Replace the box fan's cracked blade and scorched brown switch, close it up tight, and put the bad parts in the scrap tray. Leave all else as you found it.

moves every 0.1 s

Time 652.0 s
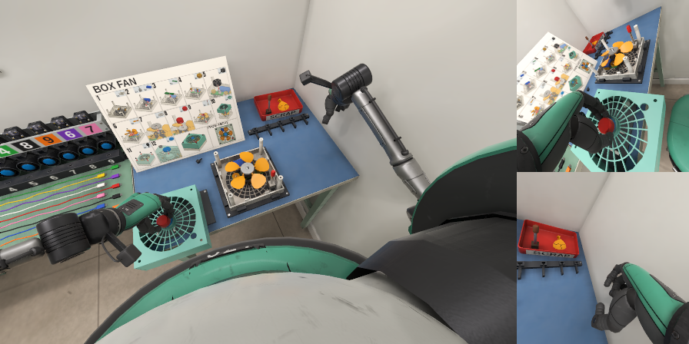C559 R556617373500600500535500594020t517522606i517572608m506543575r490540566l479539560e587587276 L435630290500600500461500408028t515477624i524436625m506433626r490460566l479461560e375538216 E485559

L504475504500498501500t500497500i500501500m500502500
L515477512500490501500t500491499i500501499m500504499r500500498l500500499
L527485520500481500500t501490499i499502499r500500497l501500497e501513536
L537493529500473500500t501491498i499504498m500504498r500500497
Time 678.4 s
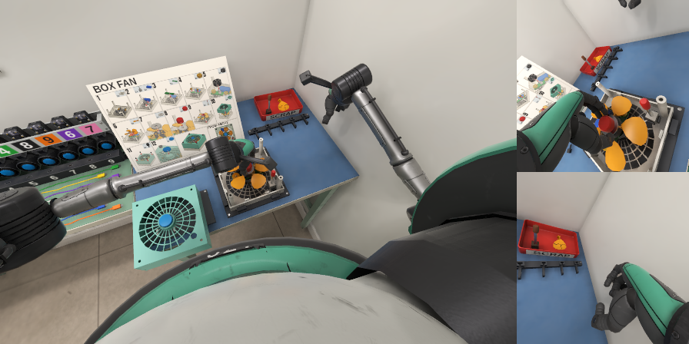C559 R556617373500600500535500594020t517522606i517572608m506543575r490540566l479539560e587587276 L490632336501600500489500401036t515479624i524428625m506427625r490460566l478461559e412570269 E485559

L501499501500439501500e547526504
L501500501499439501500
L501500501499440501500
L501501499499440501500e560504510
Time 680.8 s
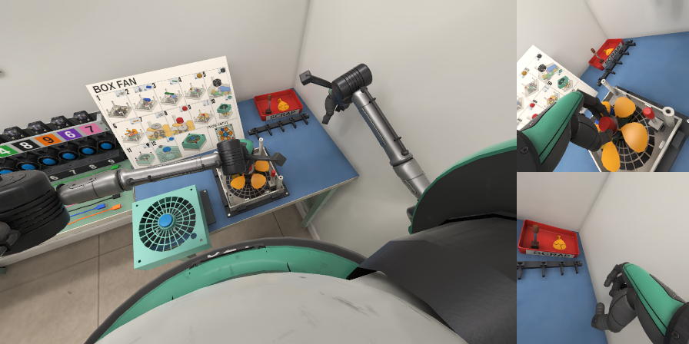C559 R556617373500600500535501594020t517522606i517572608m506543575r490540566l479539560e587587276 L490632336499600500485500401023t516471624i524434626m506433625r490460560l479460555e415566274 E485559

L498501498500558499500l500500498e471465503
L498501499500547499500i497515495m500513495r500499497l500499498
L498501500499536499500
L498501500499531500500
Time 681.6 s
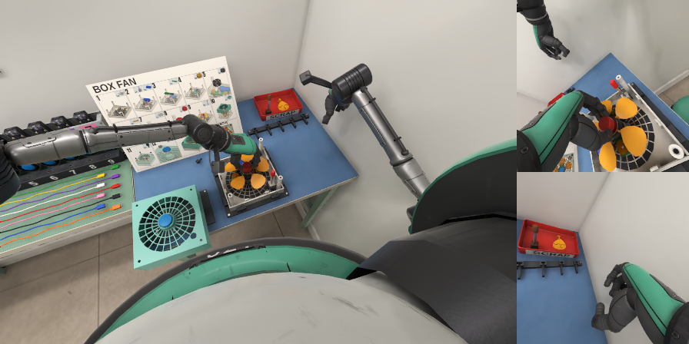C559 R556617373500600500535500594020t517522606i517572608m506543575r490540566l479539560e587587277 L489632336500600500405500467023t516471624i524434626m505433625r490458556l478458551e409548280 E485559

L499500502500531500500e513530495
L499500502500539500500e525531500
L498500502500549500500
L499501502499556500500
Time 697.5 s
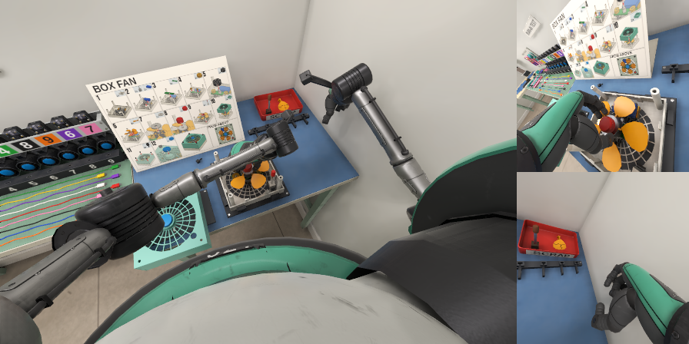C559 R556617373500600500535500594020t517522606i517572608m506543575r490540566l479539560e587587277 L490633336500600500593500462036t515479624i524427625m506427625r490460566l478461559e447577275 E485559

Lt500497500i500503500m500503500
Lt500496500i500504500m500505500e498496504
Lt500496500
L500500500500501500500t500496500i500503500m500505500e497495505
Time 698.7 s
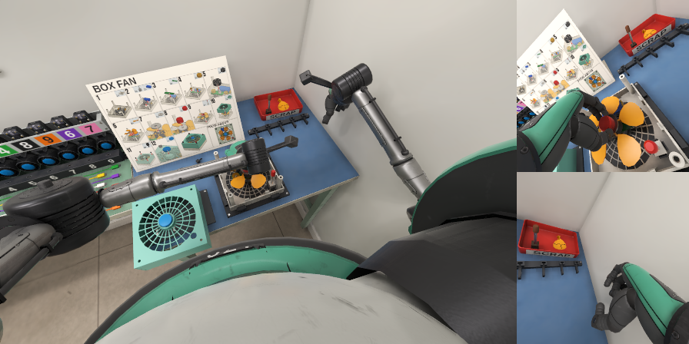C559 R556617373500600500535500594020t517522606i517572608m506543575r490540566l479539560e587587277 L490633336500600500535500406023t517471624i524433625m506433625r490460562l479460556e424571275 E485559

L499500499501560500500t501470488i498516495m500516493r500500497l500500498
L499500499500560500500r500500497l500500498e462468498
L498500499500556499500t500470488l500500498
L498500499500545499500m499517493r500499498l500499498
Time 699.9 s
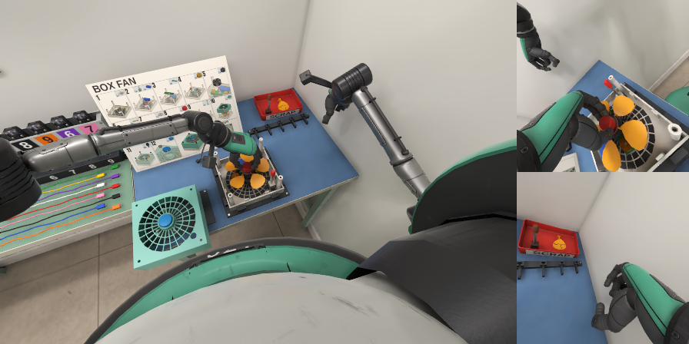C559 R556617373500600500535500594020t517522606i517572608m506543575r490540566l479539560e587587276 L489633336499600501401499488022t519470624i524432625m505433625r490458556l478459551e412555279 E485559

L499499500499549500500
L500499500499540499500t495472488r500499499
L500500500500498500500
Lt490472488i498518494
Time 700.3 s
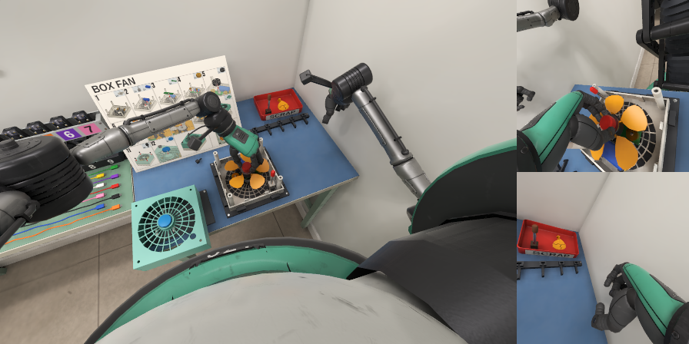C559 R556617373500600499535501594020t517522606i517572608m506543575r490540566l479539560e586587276 L489633337500600501404500528022t522470624i524432625m505435625r490457556l478459551e422559282 E485559

L498499498
hold
hold
L500499499499505501500
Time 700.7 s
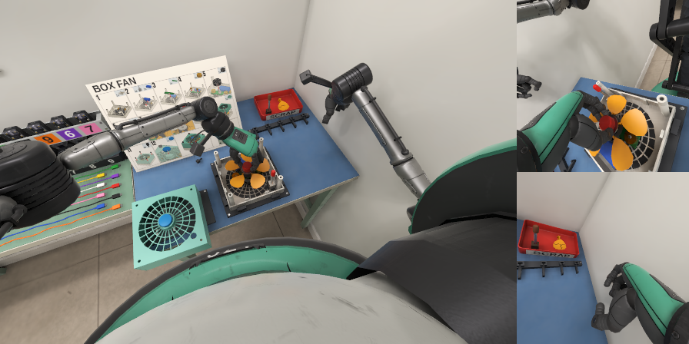C559 R556616373500600500535500594020t517522606i517572608m506543575r490540566l479539560e587587276 L489633337500600501402500521022t518470624i524432625m505434625r490457556l478459551e420559281 E485559

L500499499499509500500t495467485i498519493m500519491
L500500499499511500500t494466484i498520493
L500500499499512500500
L500499499499512501500m501519491
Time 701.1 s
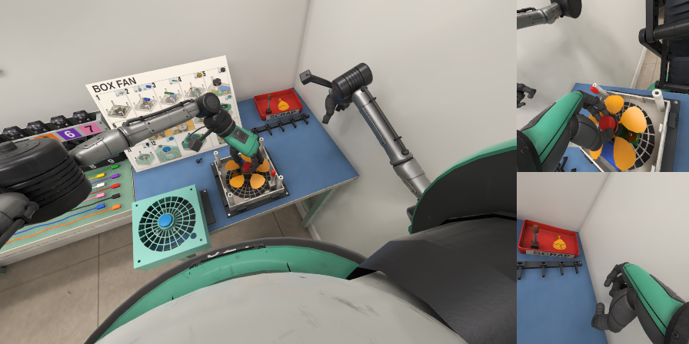C559 R556616373500600500535500594020t517522606i517572608m506543575r490540566l479539560e587587276 L490633337500600500406500534022t518470624i525432625m504434625r490457556l478459551e425559283 E485559

L500499499500511501500
L500499499500507500500
L500500499500498500500
Lt492466484
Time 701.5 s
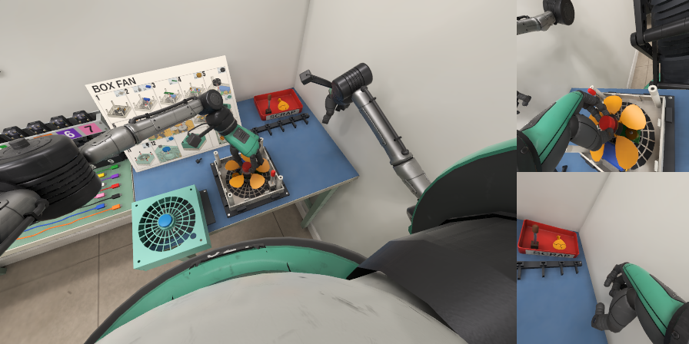C559 R556617373500600499535501594020t517522606i517572608m506543575r490540566l479539560e587587276 L490633337500600500408500539022t518470624i525433625m504435625r490457556l478459551e427559284 E485559

hold
hold
hold
Lt495477491i497513496m501513494
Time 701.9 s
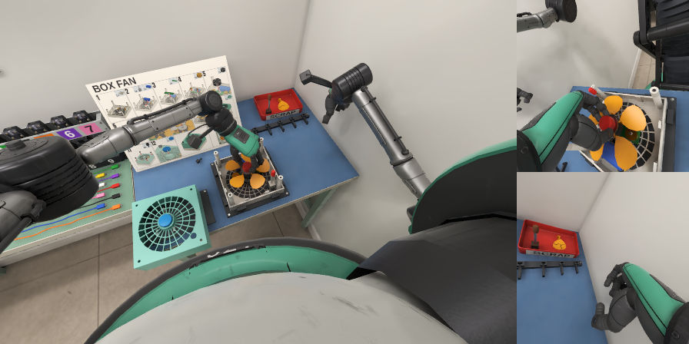C559 R556616373500600500535500594020t517522606i517572608m506543575r490540566l479539560e587587276 L490633337500600500407500538022t518470624i525433625m504434625r490457556l478459551e426559284 E485559

Lt498494498i499503499m501503499
Lt500501500i500499500m500499500
L499497500t499501500i501499500m500498500
L499486499t499501500i501498500m500498500
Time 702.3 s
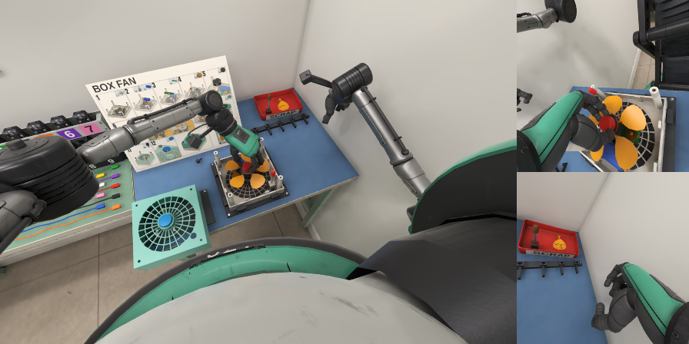C559 R556616373500600500535500594020t517522606i517572608m506543575r490540566l479539560e587587276 L490632337500600500408500538026t519473624i525431625m504432625r490457556l478459551e426559284 E485559

L497474498500500500500t499502500i500498500m500498500
L488470489500495500500t499508500i500494500m500494500r500501502l500501502
L477475479500490500500t498513500i499489500m501488500r500503503l500501504e452488483
L467486471500486500500t498514500i499487500m502487500r500502506l500501503e445490473
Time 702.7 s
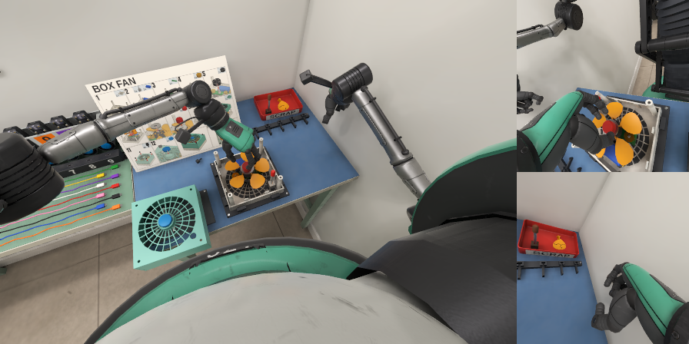C559 R556617373500600499535501594020t517522606i517572608m506543575r490540566l479539560e587587276 L485621332499600500405499532040t517480624i525424625m504425625r490459558l478459553e413554280 E485559

L463495467499484500500i499492500r500501503l501501505e446494463
L462499465499483499500i499498500r500500502e451495458
L462500464499483499500i499500500r500500502l501501504e455492455
L463501465499484500500l500500502
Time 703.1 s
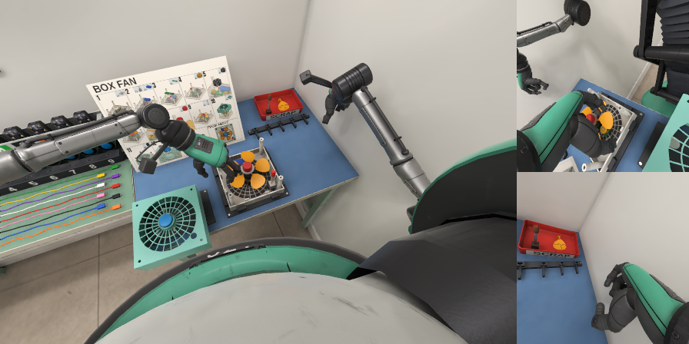C559 R556616373500600500535500594020t516522606i517572608m506543575r490540566l479539560e587587276 L469620318500600500400500507057t516489624i524417625m506417625r490460562l479461558e392551263 E485559

L463502465499484500500r500500502
L462500465500483500500r500500502
L461500465500483500500r500500502
L461502466499484500500r500500502
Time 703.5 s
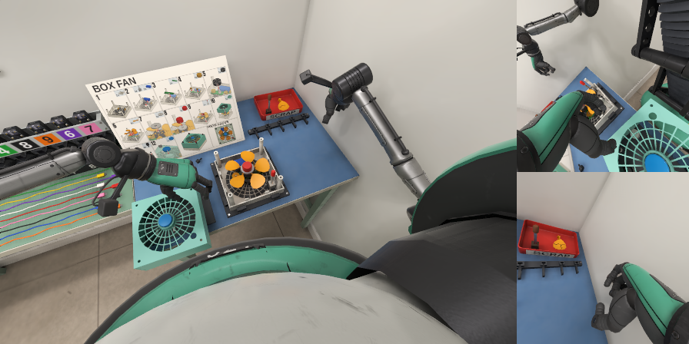C559 R556616373500600499535501594020t517522606i517572608m506543575r490540566l479539560e587587276 L453620302500600500402500482058t515489624i524417625m506417625r490460565l478461559e379546240 E485559

L462504469499484500500
L464511478500489500500
L468519487
L479522495
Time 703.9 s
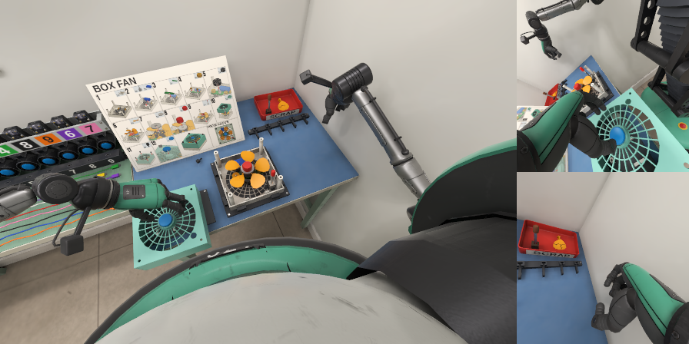C559 R556616373500600500535500594020t517522606i517572608m506543575r490540566l479539560e587587277 L437625292500600500406500467058t515489624i524417625m506417625r490460566l478461559e375541223 E485559

L490519499
L497511501
hold
hold
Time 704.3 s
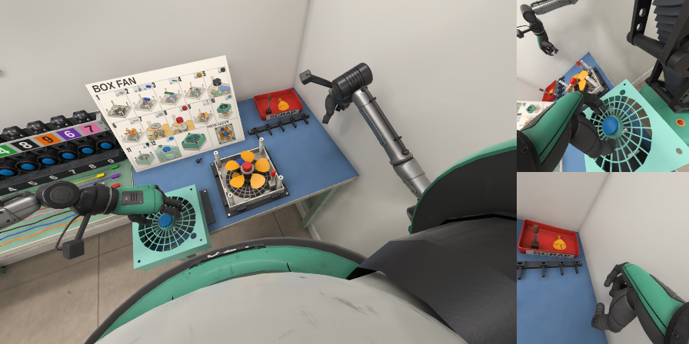C559 R556616373500600500535500594020t517522606i517572608m506543575r490540566l479539560e587587276 L435630292500600500406500467058t515489624i524417625m506417625r490460566l478461559e375542223 E485559

hold
hold
hold
L499505498500499501500t500494500i500505500m500505500
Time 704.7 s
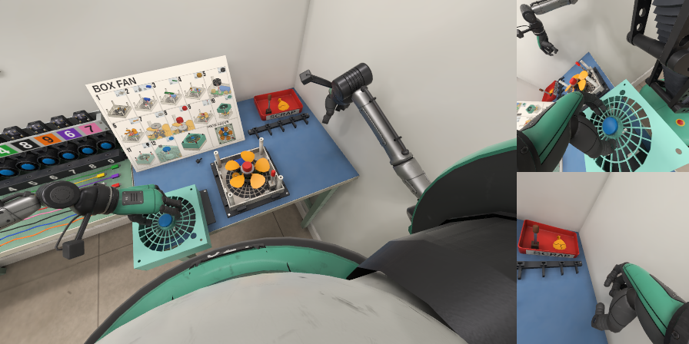C559 R556616373500600500535500594020t517522606i517572608m506543575r490540566l479539560e587587276 L435630292500600500406500467057t515489624i524417625m506417625r490460566l478461559e375542223 E485559

L498511497
L499513498i500505500m500505500
L500510499t499496500i500505500m500505500
L500506500i500505500m500505500e500499505
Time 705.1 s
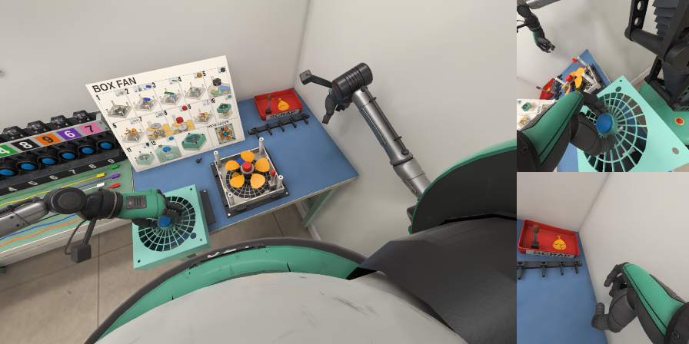C559 R556616373500600500535500594020t517522606i517572608m506543575r490540566l479539560e587587277 L434635291499600500406499466045t515483624i524423625m506423625r490460566l478461559e376544224 E485559

Lt500497500i500501500m501500500e500498504
Lt500497500i500498500
Lt500501500i500499500m500501500
Lt501487498i499508499m499509498r500500499l501500499
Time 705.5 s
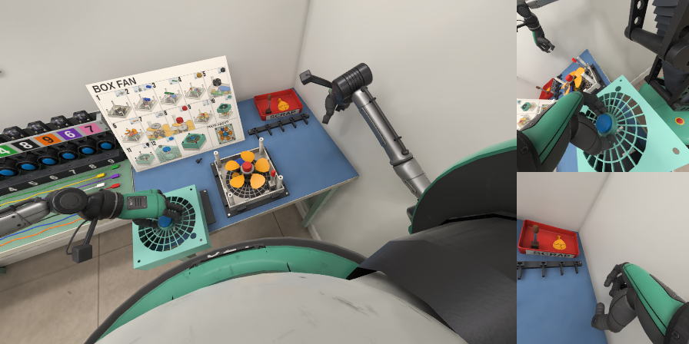C559 R556616373500600500535500594020t517522606i517572608m506543575r490540566l479539560e587587277 L434635291499600500406499466043t515481624i524423625m506423625r490460566l478461559e376543225 E485559

Lt502471492i499517497m499517495r500500497l501500497
Lt504461486i498522495m499522493
Lm500521493r500500497l501500497
Lt504461485i497521494m500522492r500500497
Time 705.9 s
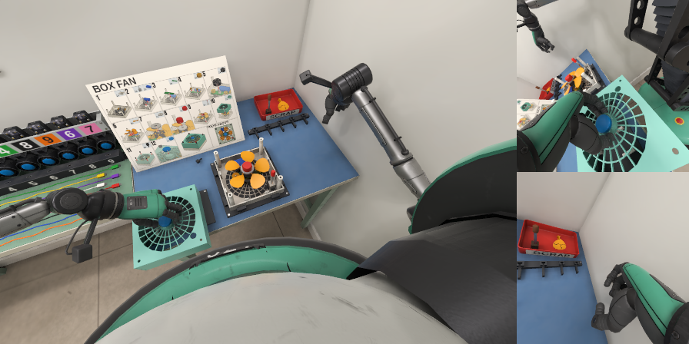C559 R556617373500600500535500594020t517522606i517572608m506543575r490540566l479539560e587587276 L434635291499600500406499466037t515478624i524426625m506425625r490460562l479460556e375543225 E485559

Lt503465487i498519495m500520493l500500498
L499496500t504461484i497521494m500522492r500500497l500500498
L499491500l500500498
L500480500t503465487i497519495m500520493r500499497l500499498
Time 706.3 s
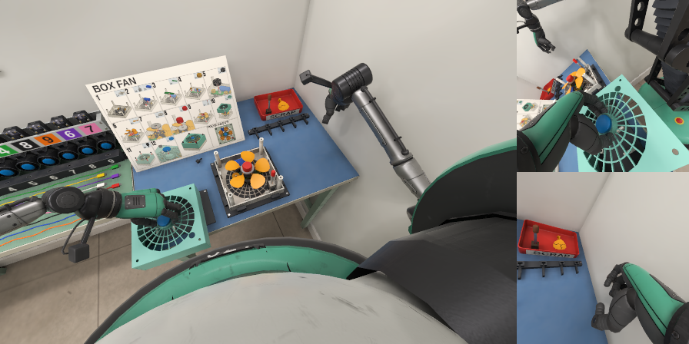C559 R556617373500600500535500594020t517522606i517572608m506543575r490540566l479539560e587587276 L434633291499600500406499466037t515478624i524427625m506425625r490460559l479460553e375543224 E485559

L500471500t502472491i498515497m500517495l500499498
L500464499i498514497r500499498
L501460500t502470491i498515497r500499499l500499499
L501459500t503466488i498518496m499519494l500499499
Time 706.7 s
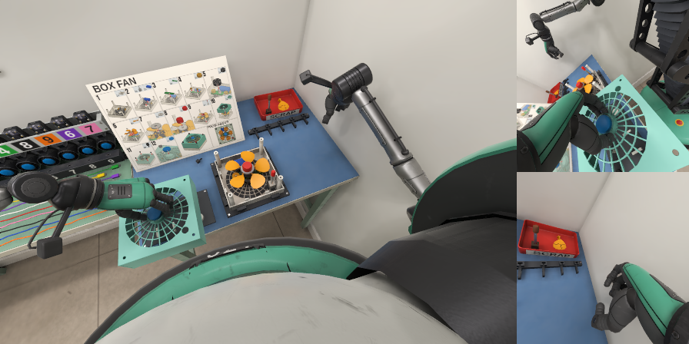C559 R556616373500600500535500594020t516522606i517572608m506543575r490540566l479539560e587587277 L434617291499600500406499466038t515479624i524427625m506425625r490459557l478459551e374538219 E485559

L502460502t503462486i497520495m499521493r499499499
L508464507t504460484m499522492r499499499
L516469513r500498499
L526479520
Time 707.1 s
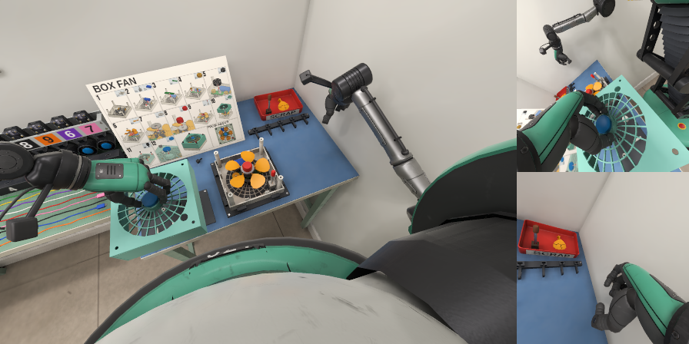C559 R556616373500600500535500594020t517522606i517572608m506543575r490540566l479539560e587587277 L439603295499600500406499466037t515478624i524427625m505425625r490457556l478458551e374535219 E485559

L533490525
L535497527e507511545
L535498527
L535498527500499500500
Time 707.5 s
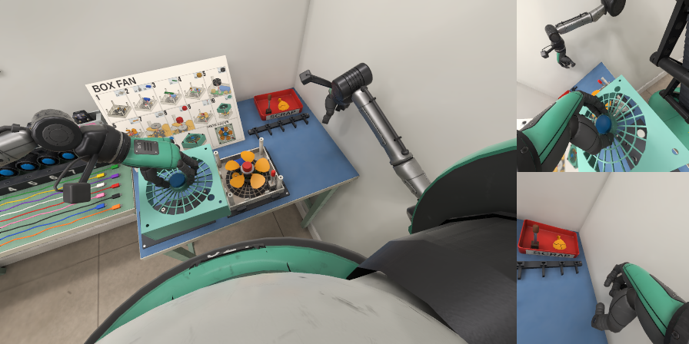C559 R556616373500600500535500594020t517522606i517572608m506543575r490540566l479539560e587587276 L454602307499600499406499466037t515478624i524427625m505425625r490457556l478458551e377539237 E485559

L535499526
L535499527
L535499527
L535499527e522503538
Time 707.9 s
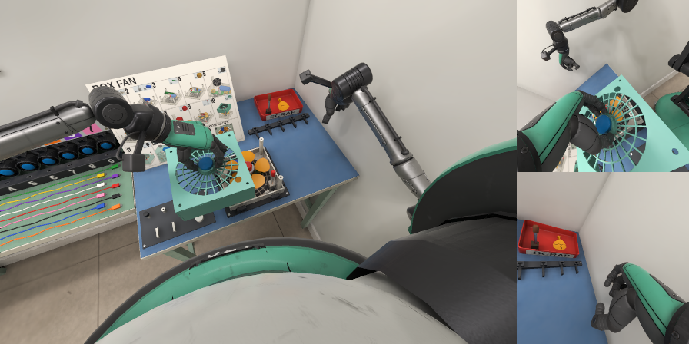C559 R556616373500600500535500594020t517522606i517572608m506543575r490540566l479539560e587587276 L469602319499600499406499466037t515478624i524427625m505425625r490457556l478458551e384544255 E485559

L535499527501499499500
L535499527
L534499526
L532499524
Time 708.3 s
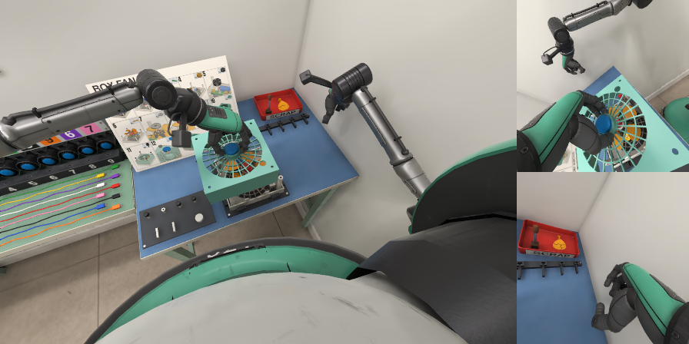C559 R556616373500600500535500594020t517522606i517572608m506543575r490540566l479539560e587587276 L484602330500600499406499465037t515478624i524427625m505425625r490457556l478458551e395546270 E485559

L528501521
L518506514
L508510506
L501508501
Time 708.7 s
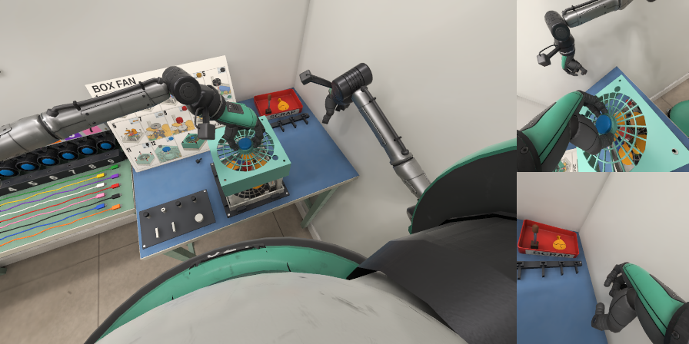C559 R556617373500600499535501594020t517522606i517572608m506543575r490540566l479539560e587587276 L490605335500600499406499465037t515478624i524427625m505425625r490457556l478458551e404548276 E485559

L499502500
hold
hold
Lt503460484i498520494
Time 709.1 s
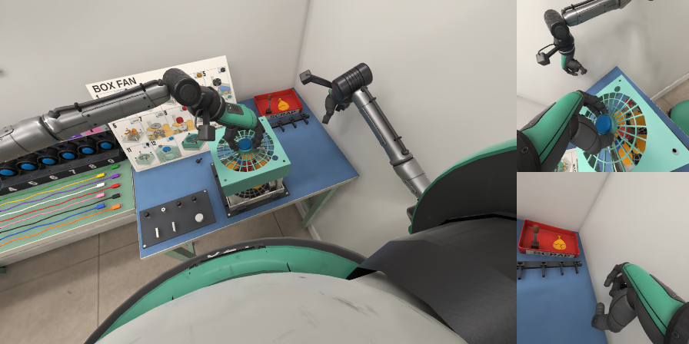C559 R556616373500600500535500594020t517522606i517572608m506543575r490540566l479539560e587587276 L490605336500600500406500465037t515478624i524427625m505425625r490457556l478458551e404548276 E485559

hold
hold
L500503500500500501500
L500509500499500502500
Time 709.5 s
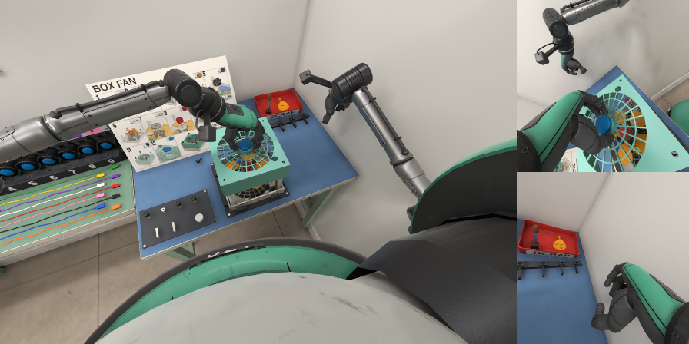C559 R556616373500600500535500594020t517522606i517572608m506543575r490540566l479539560e587587276 L490607336499600500406499465037t514478624i524428625m505425625r490457556l478458551e404548276 E485559

L501514500499500502500
L501517500e504504501
L500519500e503505500
L500519500e503507499
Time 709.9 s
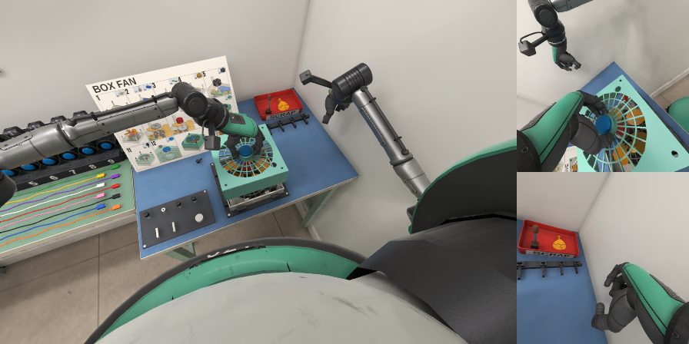C559 R556617373500600500535500594020t517522606i517572608m506543575r490540566l479539560e587587276 L490615336498600499406497465037t514478624i524428625m505425625r490457556l478458551e406551277 E485559

L500518499e503508499
L500515499
L501509499
hold
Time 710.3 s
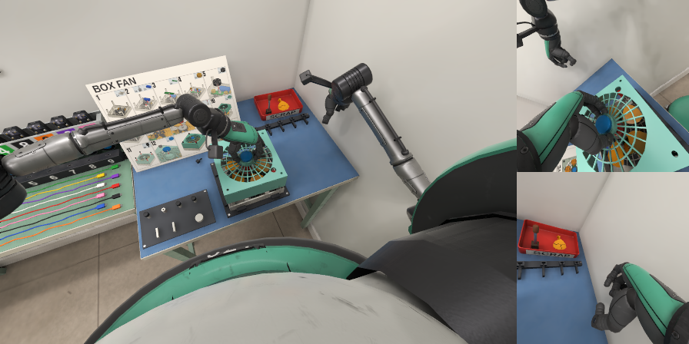C559 R556617373500600499535500594020t517522606i517572608m506543575r490540566l479539560e587587276 L490620336498600499406497465037t514478624i524428625m505425625r490457556l478458551e407553276 E485559

hold
hold
L499499500
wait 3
L501500499
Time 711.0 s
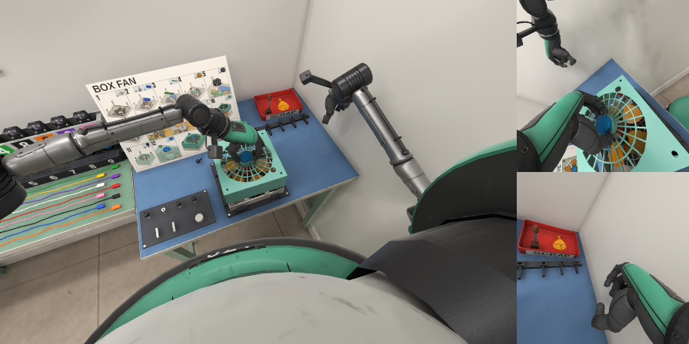C559 R556617373500600500535500594020t517522606i517572608m506543575r490540566l479539560e587587276 L490620336498600499406497465037t514478624i524428625m505425625r490457556l478458551e407554276 E485559

L501502499500498500500
L500503500
L500503500500499500500
L500504500
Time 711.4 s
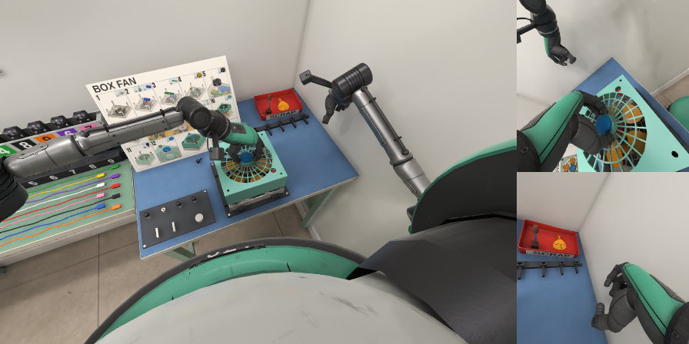C559 R556617373500600500535500594020t517522606i517572608m506543575r490540566l479539560e587587276 L490622336498600499407497463037t514478624i524428625m505425625r490457556l478458551e407554276 E485559

L500504500
L500504500
L500504500
L500505499
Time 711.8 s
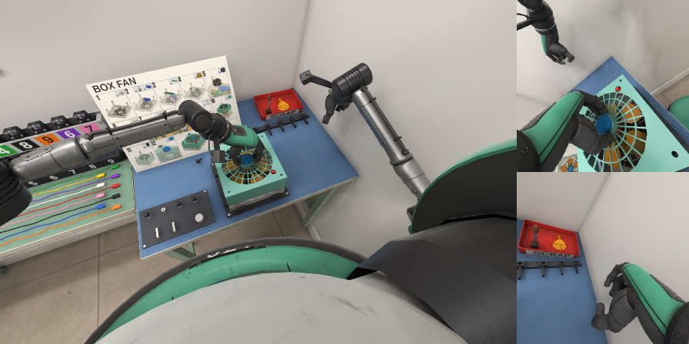C559 R556617373500600500535500594020t517522606i517572608m506543575r490540566l479539560e587587276 L490624336498600499407497463037t514478624i524428625m505425625r490457556l478458551e408555276 E485559

L500504499
L500504500
L500504500
L500504500
